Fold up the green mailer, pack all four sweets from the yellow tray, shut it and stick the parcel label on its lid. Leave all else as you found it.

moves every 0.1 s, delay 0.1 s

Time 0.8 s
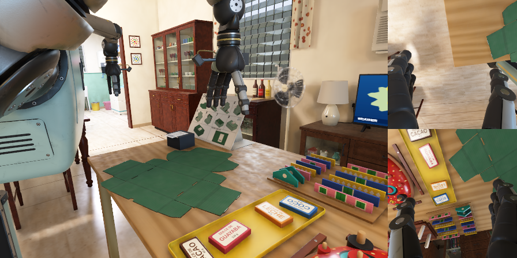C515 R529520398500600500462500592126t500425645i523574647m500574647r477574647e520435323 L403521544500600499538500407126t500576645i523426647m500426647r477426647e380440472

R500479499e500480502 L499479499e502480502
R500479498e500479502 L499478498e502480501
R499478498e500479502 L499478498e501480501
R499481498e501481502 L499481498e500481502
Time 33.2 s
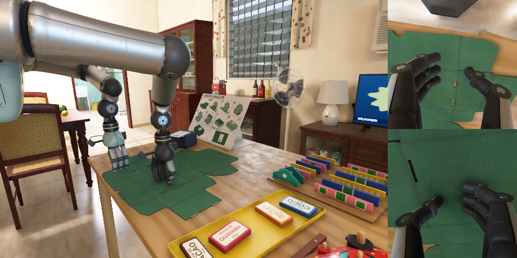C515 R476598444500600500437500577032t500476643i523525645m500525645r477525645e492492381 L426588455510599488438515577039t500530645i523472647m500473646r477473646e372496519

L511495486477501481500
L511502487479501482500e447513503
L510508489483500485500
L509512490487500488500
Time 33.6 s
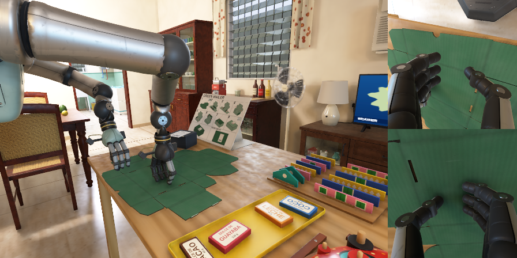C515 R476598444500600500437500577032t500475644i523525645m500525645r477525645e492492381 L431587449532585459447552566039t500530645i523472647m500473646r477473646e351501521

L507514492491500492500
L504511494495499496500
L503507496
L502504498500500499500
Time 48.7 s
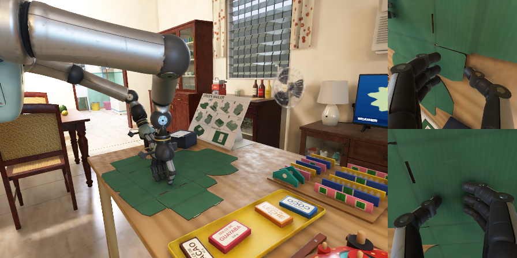C515 R476598444500600500437500577035t500473644i523525645m500526645r477526645e492492381 L454595507538582456447558562038t500528644i523472647m500473646r477473646e363498521

L507500491
L507500491t500502501
hold
hold
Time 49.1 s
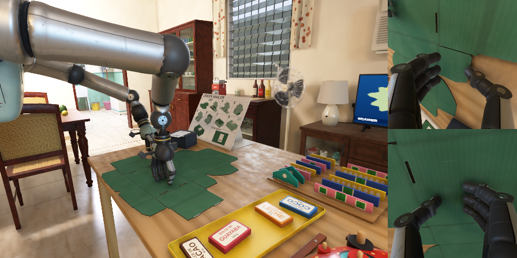C515 R476598444501600500437500577035t500473644i523525645m500525645r477525645e492492381 L456595505538582457446557562041t500531645i523472647m500473646r477473646e364498521

hold
hold
L503502495t500498501
L502500495
L503496495t500497501
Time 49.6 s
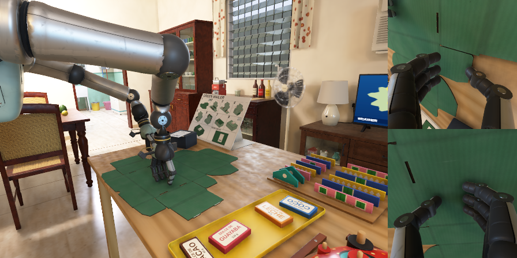C515 R476598444501600500437500578035t500473644i523525645m500525645r477525645e492492381 L456594505537582457446557562041t500532645i523472647m500473646r477473646e364498521

L503492495
L503488495t500495500
L504485494t500493499
L505484492t500492498
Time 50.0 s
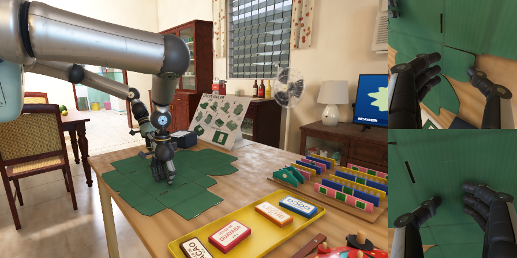C515 R476598444500600500437500577035t500473644i523525645m500525645r477525645e492492381 L456591504537582457446557562044t500535646i523472647m500473646r477473646e363496521

L507483491t500491498
L508484489t500489498
L509486488t500489498
L508488488499500500500t500488498e506494500
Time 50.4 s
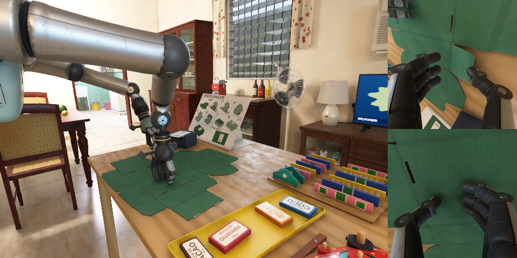C515 R476598444501600500437500578035t500472644i523525645m500525645r477525645e492492381 L458584503537582458446557562043t500534646i523472647m500473646r477473646e363493522

L503490494502500502500t500488498
L496494502505501505500t500489498
L489503511506500506500t500497499
L486513515506500505500t500504501
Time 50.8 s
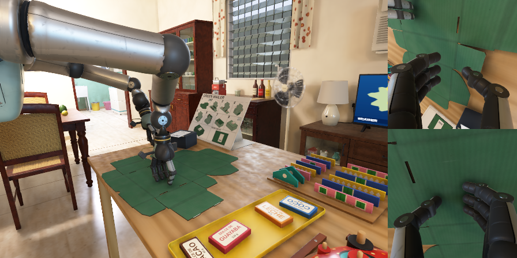C515 R476598444500600500437500578035t500473644i523526645m500526645r477526645e492492381 L458581502533586462444550566033t500523644i523472647m500473646r477473646e365490522

L487523514505500505500t500507501
L491528510505500505500
L498526502505500504500
L503521495504500503500
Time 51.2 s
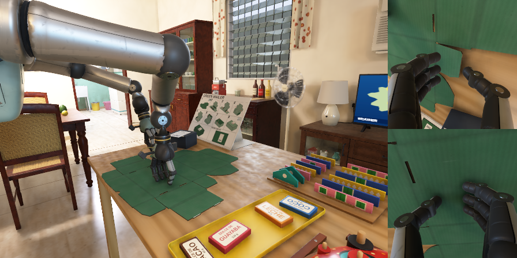C515 R476598444500600500437500578035t500473644i523525645m500526645r477526645e492492381 L453592508526591469440541569038t500528645i523472647m500473646r477473646e368493521

L508513490505500504500
L511506487507500506500
L513501484512500510500
L514499483515500514500e548490482
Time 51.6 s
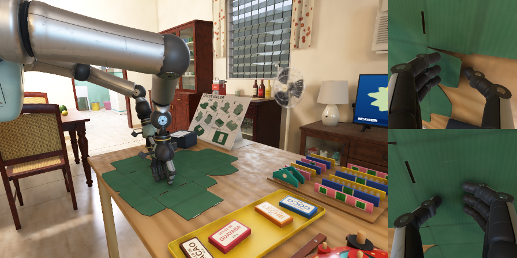C515 R476598444500600500437500578035t500473644i523525645m500526645r477526645e492492381 L456597504520595477438530572039t500529644i523472647m500473646r477473646e378493517

L515494484517500515500t500501501e555488476
L514491485516500514500e552490472
L514488484512500510500e545492473
L513487483507499506500t500499500
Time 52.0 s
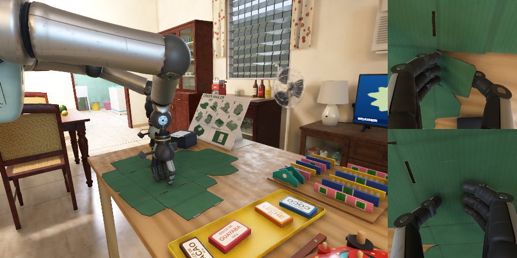C515 R476598444500600500437500578035t500473644i523525645m500526645r477526645e492492381 L461595498500600500435500576041t500531645i523472647m500473646r477473646e399489507

L513486484500499499500
L513487485492500493500t500498500
L512488486485501488500
L511489486481501484500
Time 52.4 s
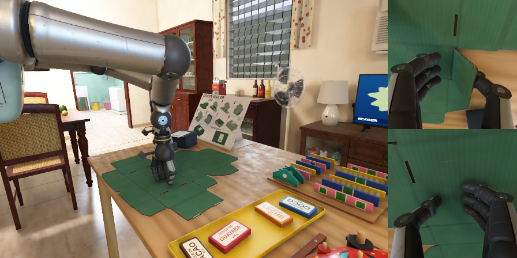C515 R476598444500600500437500578035t500473644i523526645m500526645r477526645e492492381 L467589491504600495435506575041t500531645i523472647m500473646r477473646e397488509

L511491486479500481500t500497499
L512495486478500480500
L512501487480500482500
L511508488483500485500
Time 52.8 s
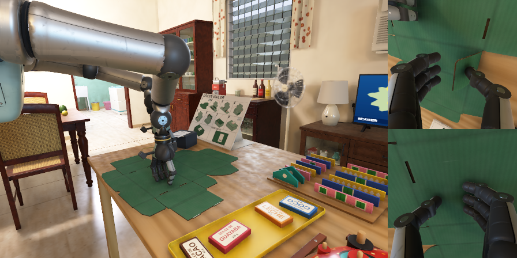C515 R476598444500600500437500578035t500473644i523525645m500526645r477526645e492492381 L473586485530589465442546567039t500530645i523472647m500473646r477473646e381496516

L509513490488500489500
L507514492492500492500e496515497
L504511494
L502507496
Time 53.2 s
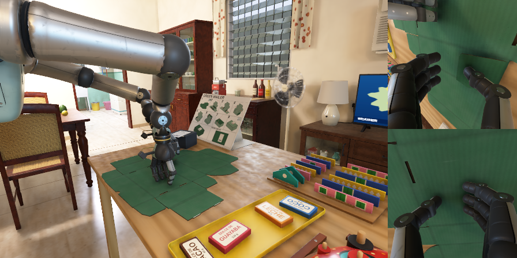C515 R476598444500600500437500578035t500473644i523525645m500526645r477526645e492492381 L476591481542577452450564558038t500528645i523472647m500473646r477473646e378503515

L501504497
L499500498499500500500
L495488498t500501500
L489475497
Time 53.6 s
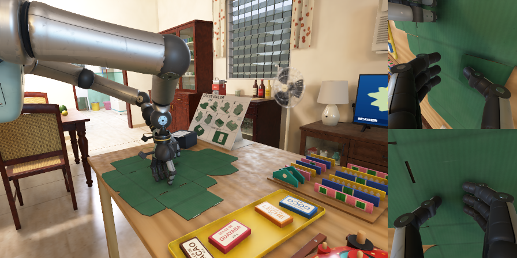C515 R476598444500600500437500578035t500473644i523525645m500526645r477526645e492492381 L476591480542576451450565558037t500528644i523472647m500473646r477473646e377503516

L477467493502500501500t500502501
L468468489503500502500
L476480492
L492493497
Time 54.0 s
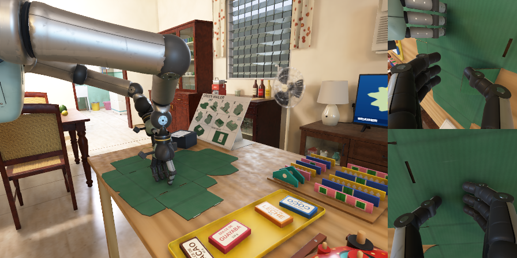C515 R476598444501600500437500578035t500473644i523525645m500526645r477526645e492492381 L466579477541578453449562559039t500529645i523472647m500473646r477473646e365497521

hold
hold
hold
hold
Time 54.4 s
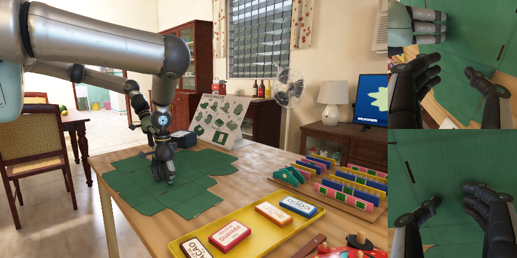C515 R476598444500600500437500578035t500473644i523525645m500526645r477526645e492492381 L465578477541578453449562559039t500530645i523472647m500473646r477473646e366497521

hold
hold
L478498509501500501500
L456496519502500502500
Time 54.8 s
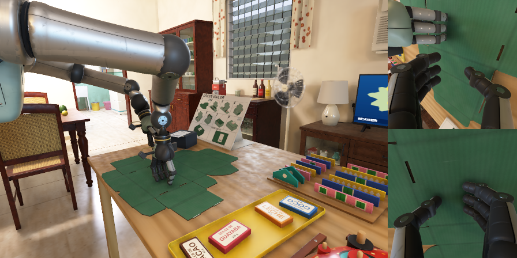C515 R476598444500600500437500578035t500473644i523525645m500526645r477526645e492492381 L465578477541578453449562560039t500530645i523472647m500473646r477473646e362496521

L446496524502500502500e454486507
L447498523502500502500
L450502526
L454507528501500502500
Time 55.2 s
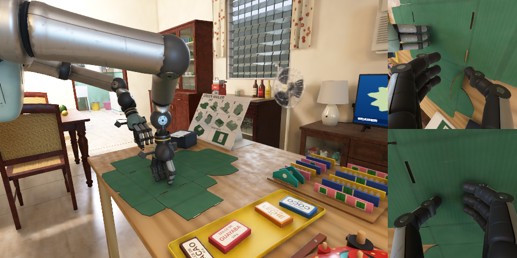C515 R476598444500600500437500578035t500473644i523525645m500525645r477526645e492492381 L442577488539581456447559561039t500530645i523472647m500473646r477473646e341491523

L456512531
L456515532
L462515529500501500500
L470515524
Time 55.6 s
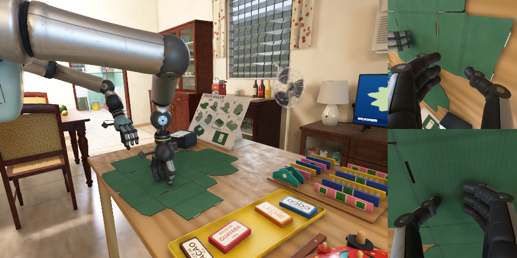C515 R476598444500600500437500578035t500473644i523525645m500525645r477526645e492492381 L423582502538582456446558562039t500530645i523472647m500473646r477473646e328489522

L482519513
L493522504
L500520499
L502515498e508504501
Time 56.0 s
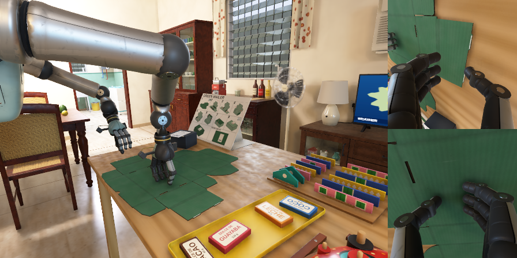C515 R476598444500600500437500578035t500473644i523525645m500525645r477526645e492492381 L416591508538582456447558562039t500530645i523472647m500473646r477473646e328492521

L503510497e508501502
L504507495e507503501
L505503493
L506502492
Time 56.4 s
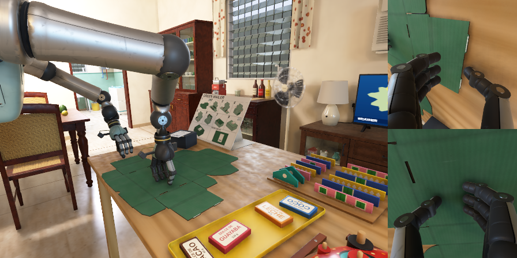C515 R476598444500600500437500578035t500473644i523525645m500525645r477526645e492492381 L417595507538582456447558562037t500528645i523472647m500473646r477473646e330493521

L507502491
L507501491t500503500
L504501493
Lt500503501
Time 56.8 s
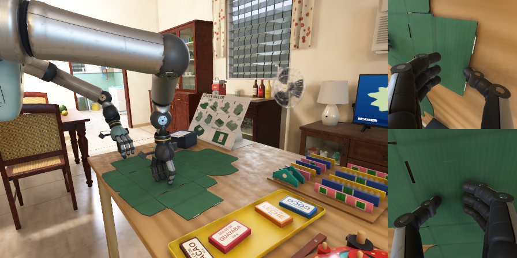C515 R476598444501600500437500578035t500473644i523525645m500525645r477525645e492492381 L419595504538582457446557562039t500529644i523472647m500473646r477473646e331493522

Lt500502501
hold
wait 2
L503502495
L503500495
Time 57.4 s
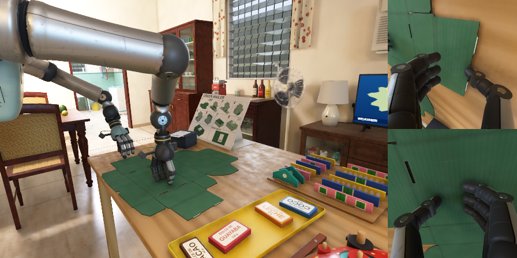C515 R476598444501600500437500578035t500473644i523525645m500525645r477525645e492492381 L420595504537582457446557562040t500530644i523472647m500473646r477473646e331493522

L502497495t500501502
L502494495
L502492496t500499501
L502489496t500497500
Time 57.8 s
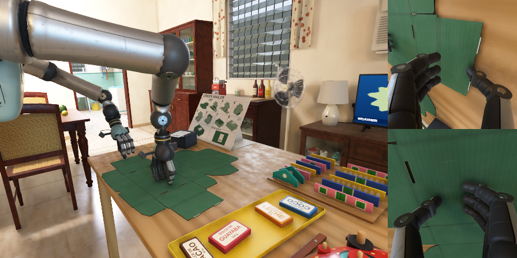C515 R476598444500600500437500578035t500473644i523525645m500525645r477526645e492492381 L420593503537582457447557562044t500534646i523472647m500473646r477473646e331492522

L503487496t500495499
L504487495t500493499
L504488494
L504492494t500491498
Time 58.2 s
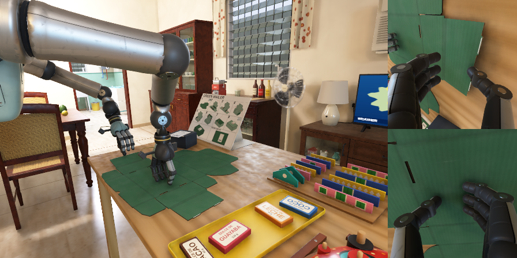C515 R476598444500600500437500578035t500473644i523525645m500525645r477525645e492492381 L421588503537582457446557562045t500535646i523472647m500473646r477473646e329491522

Lt500490498
Lt500489498
Lt500489498
Lt500489498
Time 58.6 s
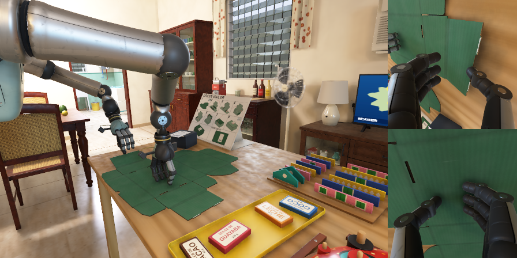C515 R476598444500600500437500578035t500473644i523525645m500525645r477525645e492492381 L421587503537582457446557562043t500533646i523472647m500473646r477473646e329490522

Lt500489497
L503498495498500498500t500488497
L503496495494500495500
L503493494489500491500t500489498
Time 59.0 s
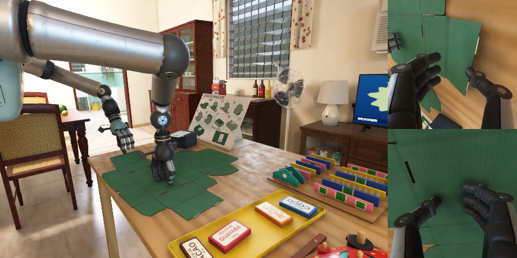C515 R476598444501600500437500578035t500473644i523525645m500525645r477525645e492492381 L420586503539580455447560561040t500531645i523472647m500473646r477473646e328490521

L503491493488500489500t500489498
L502490497489500490500t500500501
L503490496492500493500t500506501
L504491495495500495500t500507502
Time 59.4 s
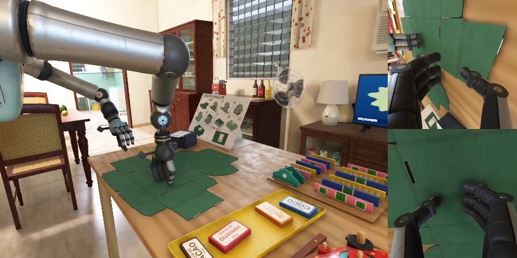C515 R476598444500600500437500578035t500473644i523526645m500526645r477526645e492492381 L422582501549566443456575550034t500524644i523472647m500473646r477473646e325492520

L506491493t500506501
L507492492
L506494492
L505496494
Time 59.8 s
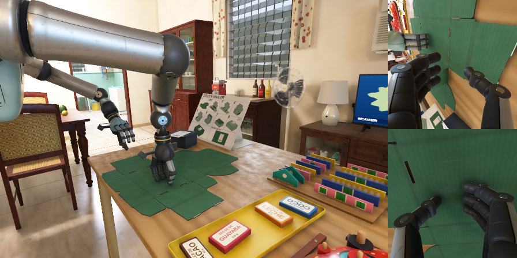C515 R476598444500600500437500578035t500473644i523526645m500526645r477526645e492492381 L425579498550564442458577549039t500529645i523472647m500473646r477473646e325492520

L503497496
hold
hold
hold
L499500501504500504500t500504500i500496500m500496500r500496500
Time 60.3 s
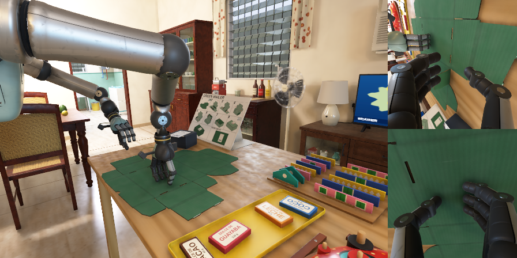C515 R476598444500600500437500578035t500473644i523526645m500526645r477526645e492492381 L425578497550564442458577549039t500530645i523472647m500473646r477473646e325492520

L497500503509500508500t500507500i500493500m500492500r500492500
L497499504511500510500t500510500i500490500m500489500r500489500
L496500504511500510500t500512500i500489500m500488500r500488500
L496501503511500510500t500513500i500488500m500488500r500488500
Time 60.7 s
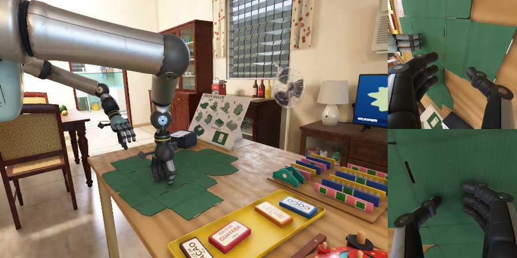C515 R476598444500600500437500578035t500473644i523525645m500526645r477526645e492492381 L424579499543576451450565557054t500536645i523465647m500465646r477465646e326489521

L497501503511500510500t500513500i500488500m500488500r500488500e513493504
L498503502511500510500t500513500i500488500m500488500r500488500
L498506501510500509500t500513500i500488500m500488500r500488500
L499510499509500509500t500513500i500488500m500488500r500488500
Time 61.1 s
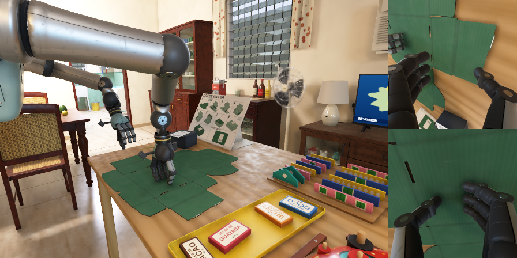C515 R476598444500600500437500578035t500473644i523525645m500526645r477526645e492492381 L422580500531588464442547566082t500550645i523451647m500451647r477451647e332487523

L501513499509500508500t500513500i500488500m500488500r500488500
L502513498508500507500t500510500i500490500m500491500r500491500
L502513497507500506500t500508500
L502513497506500505500
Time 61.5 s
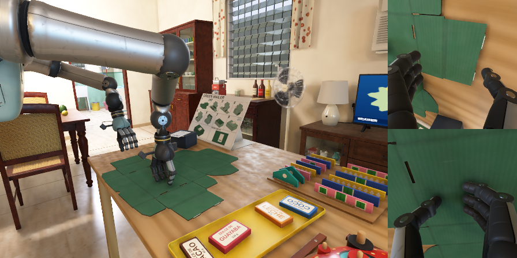C515 R476598444500600500437500578035t500473644i523525645m500526645r477526645e492492381 L422586500521595476438532571108t500563645i523438647m500438647r477438647e340489523

L502512497505500505500t500502500
L502513497
L502515497
L502513497
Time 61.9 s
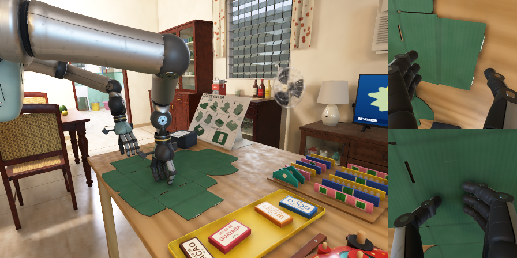C515 R476598444500600500437500578035t500473644i523525645m500526645r477526645e492492381 L423592500516597481436525573112t500566645i523436647m500437647r477437647e345492523

L503509496501500500500
L504505495
L505503493t500499500
L505502493t500497500
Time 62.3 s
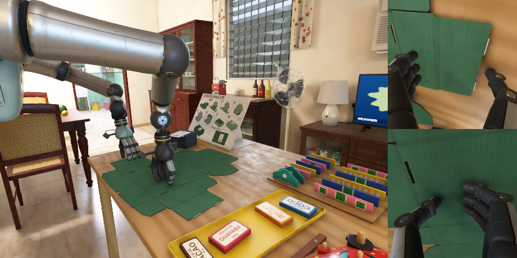C515 R476598444500600500437500578035t500473644i523525645m500526645r477526645e492492381 L424595499515597483436523573115t500569644i523436647m500437647r477437647e348493523

L505502493t500495501
Lt500494501
L502501496t500493502
Lt500492502
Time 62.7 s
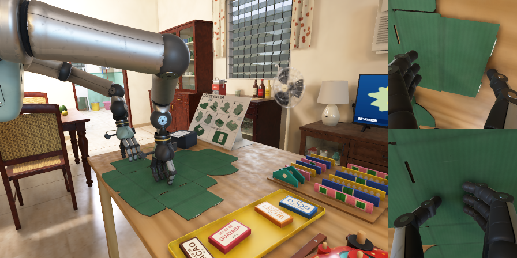C515 R476598444500600500437500578035t500472644i523525645m500526645r477526645e492492381 L425595497515597483436523574115t500569644i523436647m500437647r477437647e350494523

Lt500492502
Lt500492502
L502501497t500492502
L503500495
L504500494t500493502
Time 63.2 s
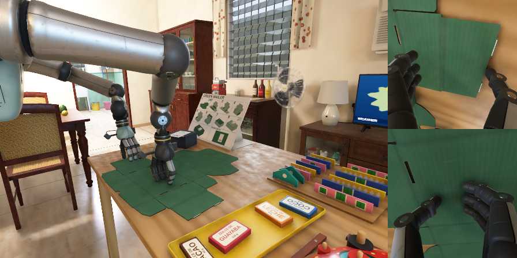C515 R476598444500600500437500578035t500472644i523525645m500526645r477526645e492492381 L426595496515597483436523574112t500566645i523436647m500437647r477437647e350494523

L504499494
L503498495
L502496496
L502493497
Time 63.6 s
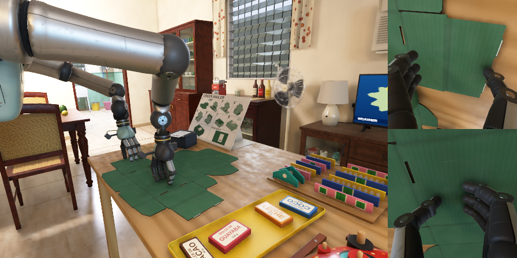C515 R476598444500600500437500578035t500472644i523525645m500526645r477526645e492492381 L427595495515597483436523573109t500563645i523436647m500437647r477437647e351494523

L503490497t500497501
L503489496e503494501
L504487495e502491502
L504486495t500496501e502494501
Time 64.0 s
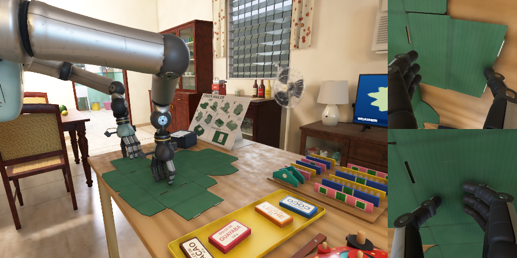C515 R476598444500600500437500578035t500472644i523525645m500525645r477526645e492492381 L427591494516597482436524573111t500566645i523436647m500437647r477437647e351491523

L505486494t500495501
L506486493
L507486491
L508487491t500493501
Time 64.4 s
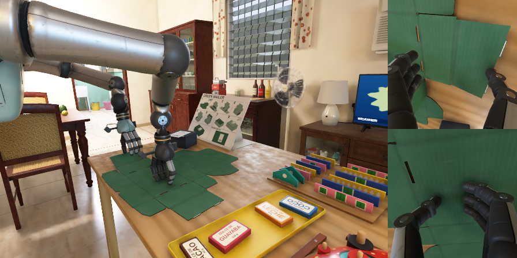C515 R476598444500600500437500578035t500472644i523525645m500525645r477526645e492492381 L429585493516597482436524573114t500568645i523436647m500437647r477437647e352489524

L508488490t500491502
L508490490t500490502
L508491490t500488502
L507493492
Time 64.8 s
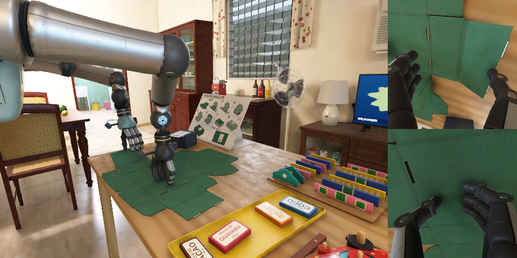C515 R476598444500600500437500578035t500472644i523525645m500525645r477526645e492492381 L431581490515597483436523573115t500570644i523436647m500437647r477437647e355488524

L505496494t500487502
L504498495
hold
Lt500488503
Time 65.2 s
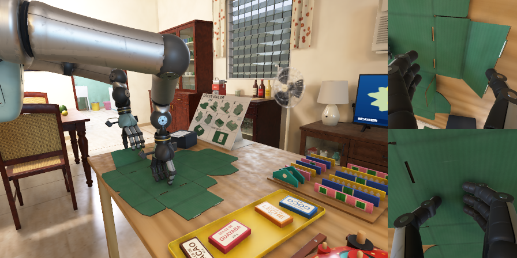C515 R476598444501600500437500578035t500472644i523525645m500525645r477526645e492492381 L432579489515597483436523574113t500567644i523436647m500437647r477437647e356488524

Lt500488503
L500500497t500487503
L490492497
L478486493
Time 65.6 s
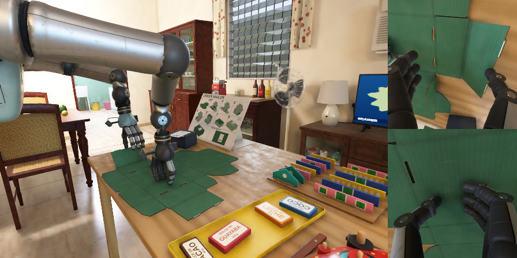C515 R476598444500600500437500578035t500472644i523525645m500526645r477526645e492492381 L431578488515597483436523574106t500560646i523436647m500437647r477437647e354487524

L471490480t500501500
L471498464t500507499
L476507457t500509498e495505500
L483515459e506509499
